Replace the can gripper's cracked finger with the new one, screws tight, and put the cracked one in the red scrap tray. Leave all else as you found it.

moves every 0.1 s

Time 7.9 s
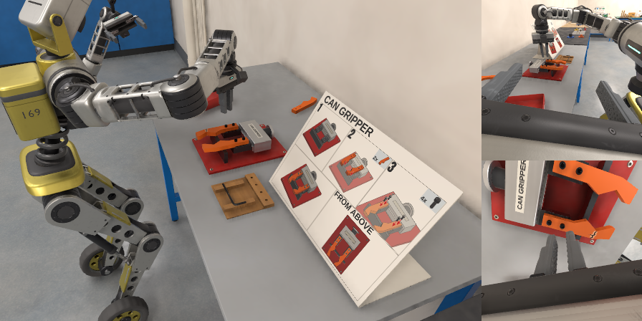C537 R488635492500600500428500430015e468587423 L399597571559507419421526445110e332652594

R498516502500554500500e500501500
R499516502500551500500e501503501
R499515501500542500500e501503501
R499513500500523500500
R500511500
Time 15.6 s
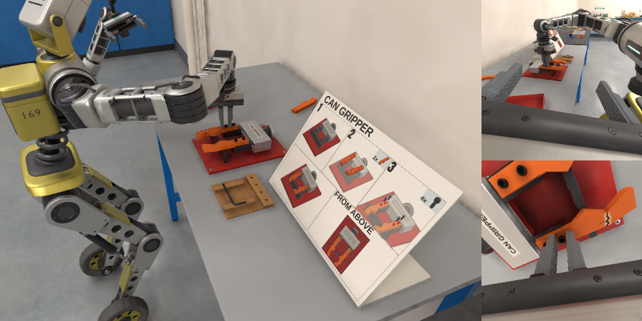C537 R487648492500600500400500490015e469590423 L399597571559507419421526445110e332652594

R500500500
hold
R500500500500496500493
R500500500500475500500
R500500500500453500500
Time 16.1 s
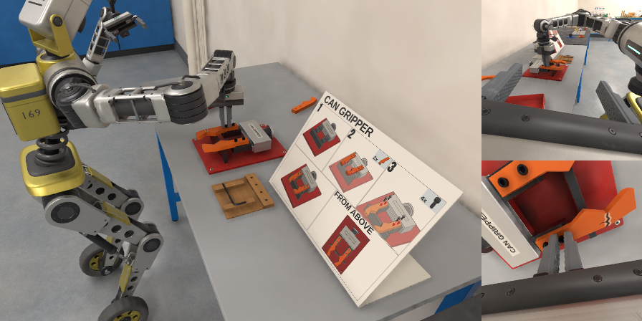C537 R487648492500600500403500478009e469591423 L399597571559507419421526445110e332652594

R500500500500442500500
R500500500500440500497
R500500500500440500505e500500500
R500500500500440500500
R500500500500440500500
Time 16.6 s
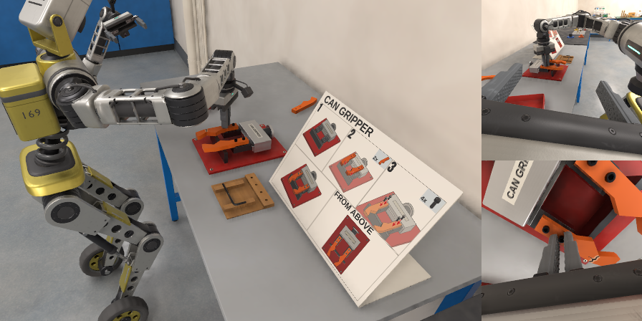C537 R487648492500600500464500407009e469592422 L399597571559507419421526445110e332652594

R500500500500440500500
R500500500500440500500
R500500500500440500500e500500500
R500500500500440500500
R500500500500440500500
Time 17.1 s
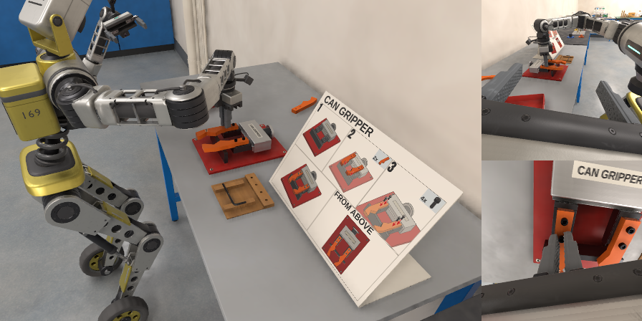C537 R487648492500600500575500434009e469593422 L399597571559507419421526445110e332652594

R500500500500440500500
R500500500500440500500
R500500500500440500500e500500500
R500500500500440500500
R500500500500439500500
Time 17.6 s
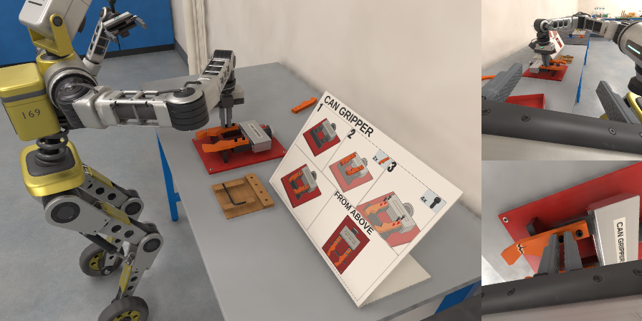C537 R487648492500600500593500537009e469595422 L399597571559507419421526445110e332652594

R500500500500439500500
R500500500500440500500e500500500
R500500500500440500500
R500500500499440500500
R500500500499440500500
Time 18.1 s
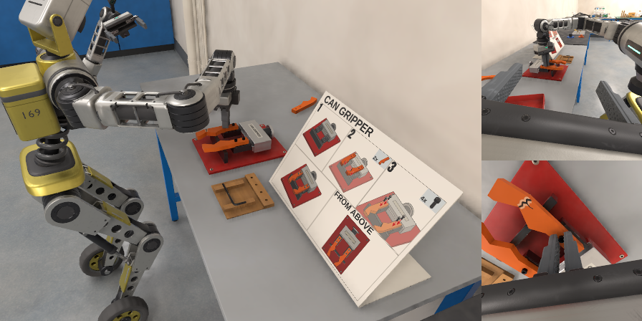C537 R487648492500600500508500600009e470596422 L399597571559507419421526445110e332652594

R500500500500440500500
R500500500500440500500e500499500
R500500500500440500500
R500500500500444500500
R500500500500464500500
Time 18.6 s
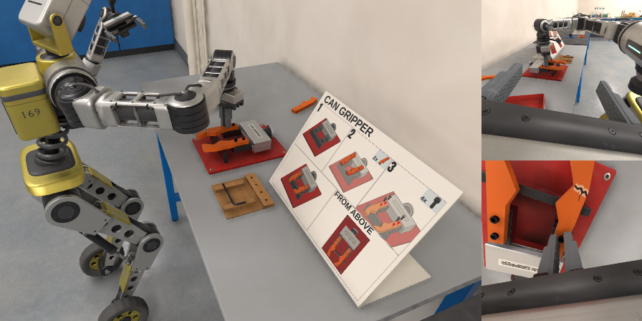C537 R487648492500600500421500561009e470597422 L399597571559507419421526445110e332652594

hold
hold
hold
R500500500500525500515
R500500500500549500506
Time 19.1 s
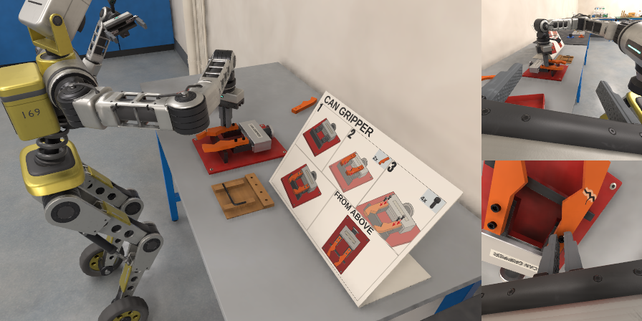C537 R487648492500600500416500555011e470597422 L399597571559507419421526445110e332652594

R500500500500559500500e500496502
R500500500500560500500
R500500500500560500500
R500500500500560500500
R500500500500560500500e500497501
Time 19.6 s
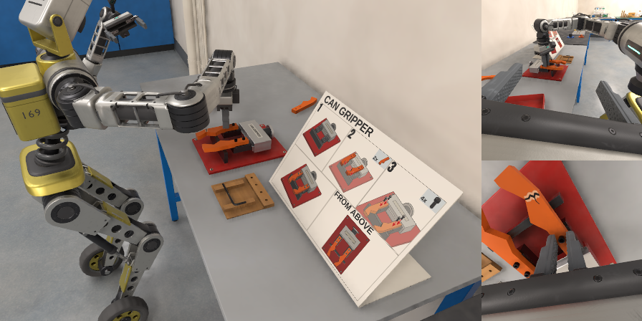C537 R487648492500600500511500599015e470596422 L399597571559507419421526445110e332652594

R500500500500560500500
R500500500501560500500
R500500500501560500500
R500500500500560500500e499495499
R500500500500560500500
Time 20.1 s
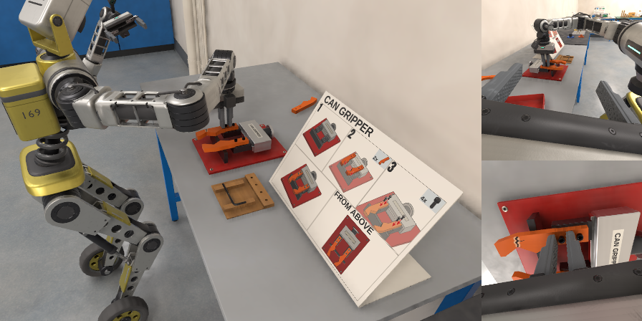C537 R487648492500600500594500535015e469595422 L399597571559507419421526445110e332652594

R500499500500560500500
R500500500500560500500
R500500500500561500500
R500500500500561500500
R500500500500560500500e499495498
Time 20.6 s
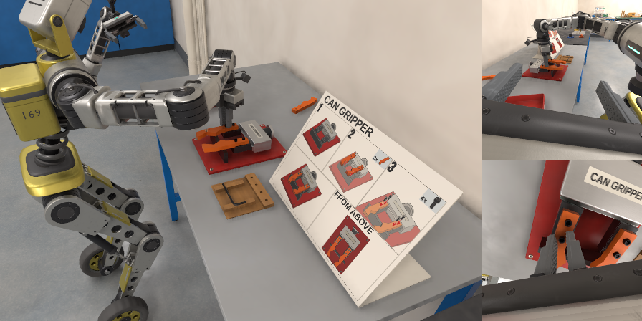C537 R487648492500600500580500440015e469594422 L399597571559507419421526445110e332652594

R500500500500560500500
R500500500500560499500
R500501500500560500500
R500500500500560500500
R500500500500560500500e499494500
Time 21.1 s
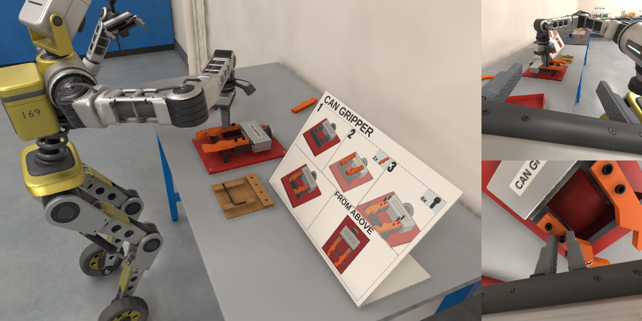C537 R487648492500600500471500404015e469593422 L399597571559507419421526445110e332652594

R500500500500560500500
R500499500500560500500
R500500500500560500500
R500500500500556500500
R500500500500536500500
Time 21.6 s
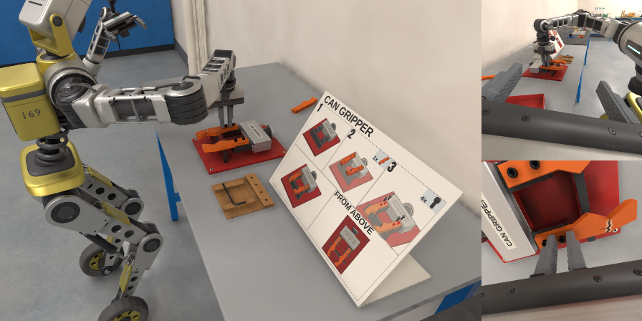C537 R487648492500600500402500481015e469591423 L399597571559507419421526445110e332652594

hold
hold
hold
R500500500500475500493
R500500500500451500500e500500500
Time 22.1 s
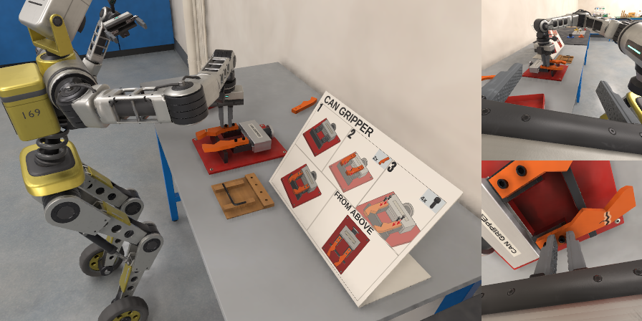C537 R487648492500600500402500479009e469591423 L399597571559507419421526445110e332652594

R500500500500441500500
R500500500500440500500
R500500500500440500497
R500500500500440500500
R500500500500440500500e500500500
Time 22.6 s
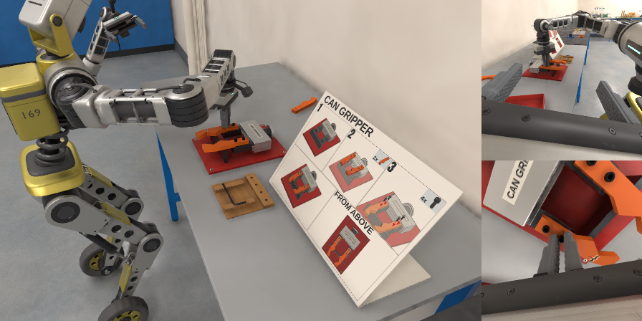C537 R487648492500600500474500403009e469593422 L399597571559507419421526445110e332652594

R500500500500440500500
R500500500500440500500
R500500500500439500500
R500500500500439500500
R500500500500440500500e500500500
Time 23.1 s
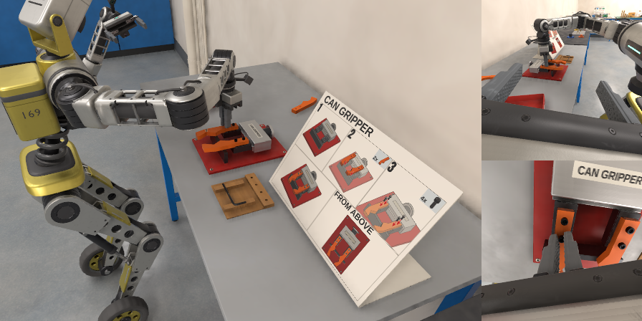C537 R487648492500600500567500426009e469594422 L399597571559507419421526445110e332652594

R500500500500440500500
R500500501500440500500
R500500501500440500500
R500500501500440500500
R500500500500440500500e500500500
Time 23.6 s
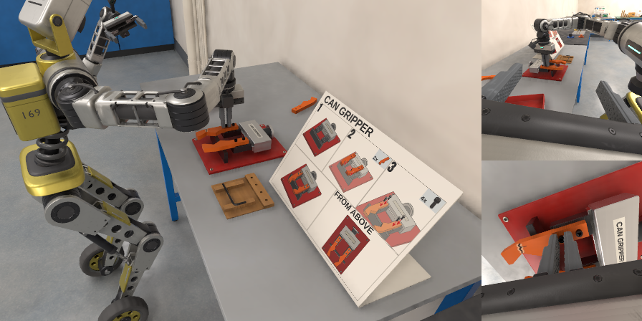C537 R487648492500600500596500527009e469595422 L399597571559507419421526445110e332652594

R500500500500440500500
R500500500500440500500
R500500500500440500500
R500500500499440500500e500500500
R500500500499440500500
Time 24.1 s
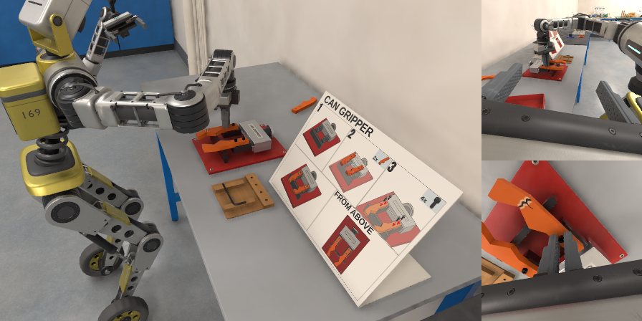C537 R487648492500600500508500600009e470596422 L399597571559507419421526445110e332652594

R500500500500440500500
R500500500500440500500
R500500500499440500500
R500500500499444500500e500499500
R500500500500464500500
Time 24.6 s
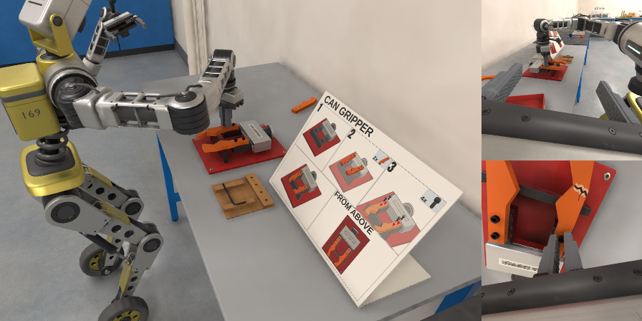C537 R487648492500600500416500554009e470597422 L399597571559507419421526445110e332652594

R500500500500486500500
hold
hold
R500500500500525500506
R500500500500550500500
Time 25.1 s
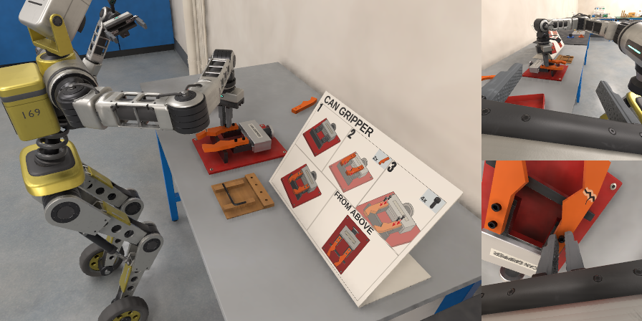C537 R487648492500600500411500546011e470596422 L399597571559507419421526445110e332652594

R500500500500560500500
R500500500500560500500e500497501
R500500500500560500500
R500500500501560500500
R500500500501560500500e499497498
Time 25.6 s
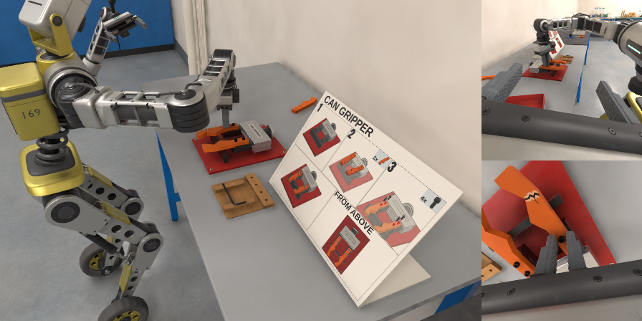C537 R487648492500600500500500600015e470596422 L399597571559507419421526445110e332652594

R500500500500560500500
R500500500500560500500
R500500500500560500500
R500500499500560500500e499496498
R500500500500560500500
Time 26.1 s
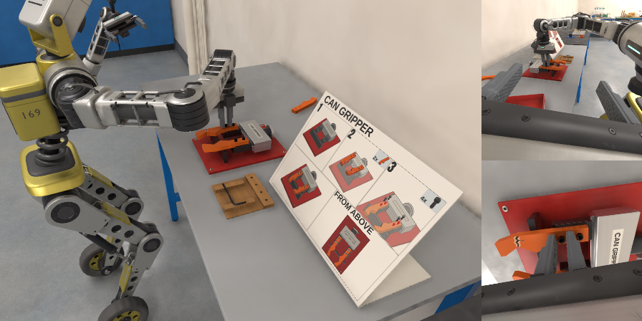C537 R487648492500600500594500535015e469594422 L399597571559507419421526445110e332652594

R500500500500560500500
R500500500500560500500
R500500500500560500500
R500500500500560499500e499495499
R500500500500560499500
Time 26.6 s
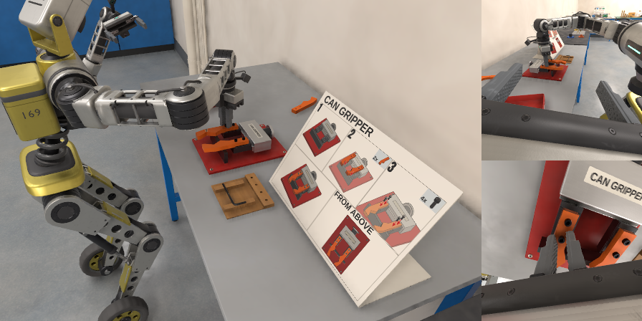C537 R487648492500600500573500432015e469593422 L399597571559507419421526445110e332652594

R500499500500560500500
R500500500501560500500
R500500500500561500500
R500500500500561500500e500497501
R500500500500560500500
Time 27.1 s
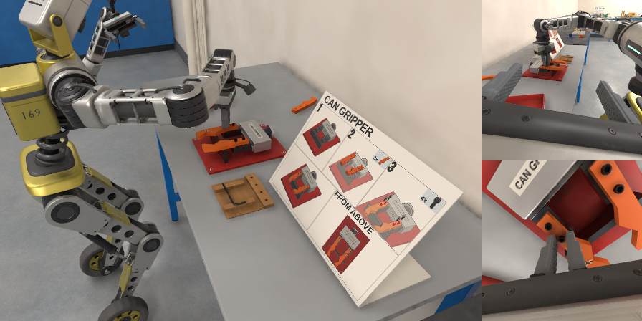C537 R487648492500600500482500402015e469592422 L399597571559507419421526445110e332652594

R500500500500560500500
R500500500500560500500e499495500
R500500500500560500500
R500500500500556500500
R500500500500535500500
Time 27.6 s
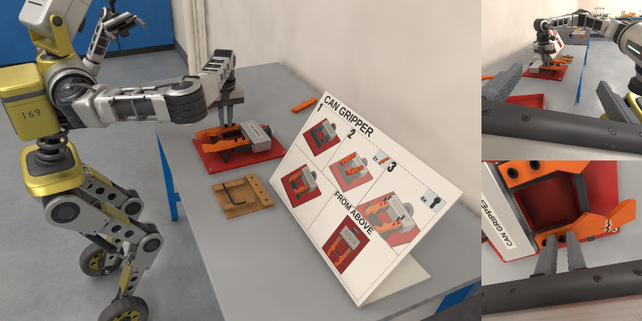C537 R487648492500600500402500481015e469591423 L399597571559507419421526445110e332652594

R500500500500513500500
hold
hold
R500500500500475500493
R500500500500451500500
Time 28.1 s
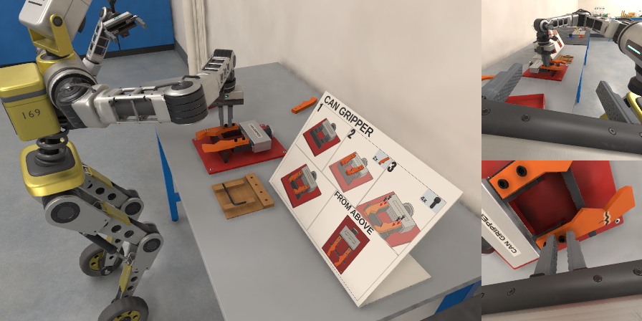C537 R487648492500600500401500489015e469591423 L399597571559507419421526445110e332652594

R500500500500441500500e500501499
R500500500500440500500
R500500500500440500500
R500500500500440500497
R500500500500440500505
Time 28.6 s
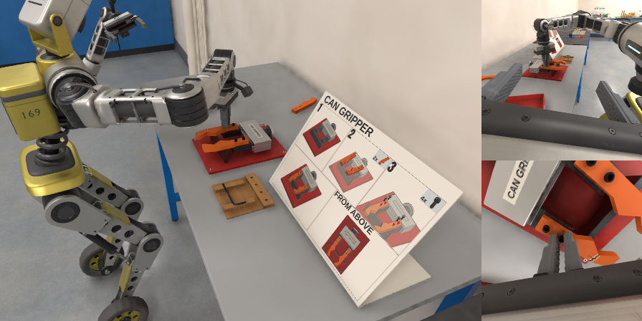C537 R487648492500600500464500407009e469592422 L399597571559507419421526445110e332652594

R500500500500440500500e500500500
R500500500500440500500
R500500500500439500500
R500500500500439500500
R500500500500440500500
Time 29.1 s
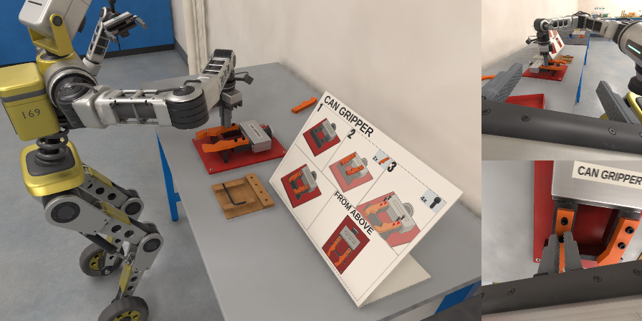C537 R487648492500600500575500434009e469594422 L399597571559507419421526445110e332652594

R500500500500440500500e500500500
R500500500500440500500
R500500500500440500500
R500500500500440500500
R500500500500440500500
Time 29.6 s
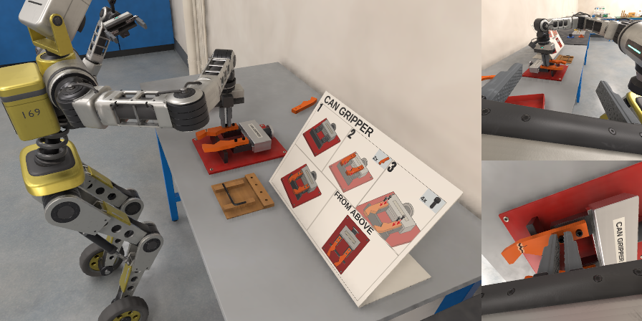C537 R487648492500600500593500538009e469595422 L399597571559507419421526445110e332652594

R500500500500440500500e500499501
R500500500500440500500
R500500500500440500500
R500500500500440500500
R500500500500440500500
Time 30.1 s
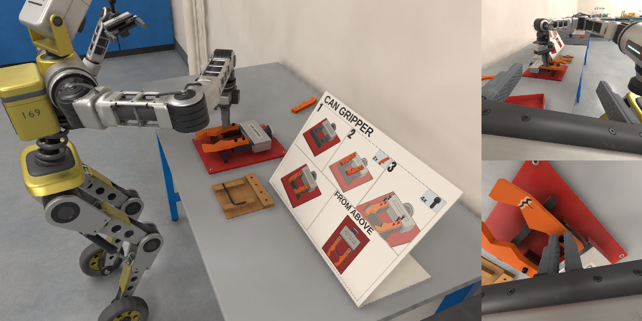C537 R487647492500600500508500600009e470596422 L399597571559507419421526445110e332652594

R500500500500440500500e500500500
R500500500500440500500
R500500500499440500500
R500500500499444500500
R500500500500464500500
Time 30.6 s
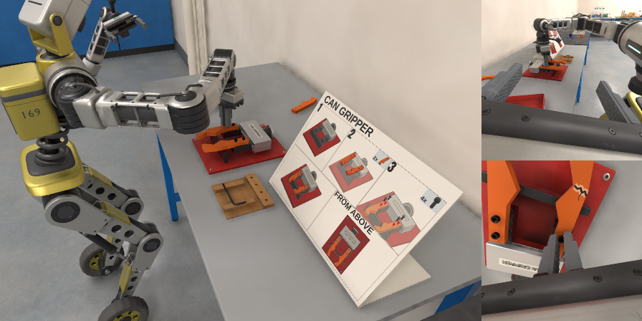C537 R487647492500600500416500554009e470597423 L399597571559507419421526445110e332652594

hold
R500500500500498500500
hold
R500500500500504500515
R500500500500525500506e499496498
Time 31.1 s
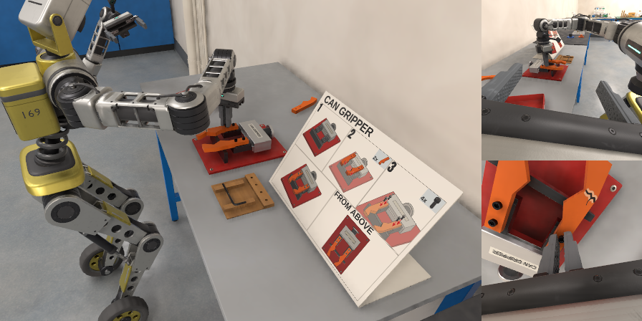C537 R487647492500600500411500545021e470597422 L399597571559507419421526445110e332652594

R500500500500547500500
R500500500500558500500
R500500500500559500500
R500500500500560500500
R500500500500560500500e500497501
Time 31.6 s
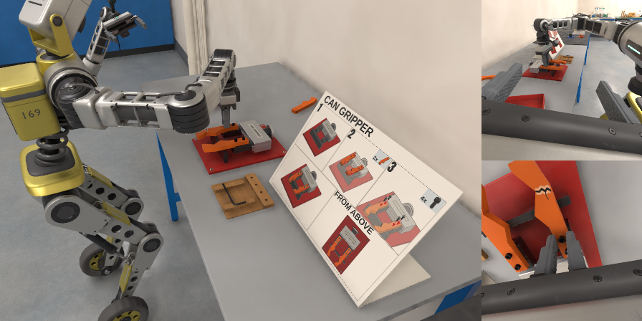C537 R487647492500600500489500599015e470596422 L399597571559507419421526445110e332652594

R500500500500560500500
R500500500500560499500
R500500500500560499500
R500500500500560500500e499496498
R500500500501560500500
